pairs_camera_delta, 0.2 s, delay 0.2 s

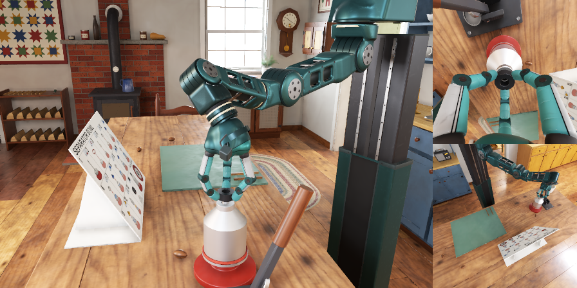R 20 101 733, -2 95 32, -83 -19 52, 30, tips 0 -24 151, 20 11 152, -20 12 152. Base. Camera 525, 0 -95 -31

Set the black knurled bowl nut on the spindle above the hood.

position x=+0 y=+6 z=+2 rotation rx=+0.0 ry=+7.2 rz=+2.3 grip=-15 thumb thumb_x=+0 thumb_y=+14 thumb_z=-6 index index_x=-24 index_y=-15 index_z=-15 middle middle_x=+24 middle_y=-18 middle_z=-16 | base forward=+0 left=+0 turn_left=+0.0
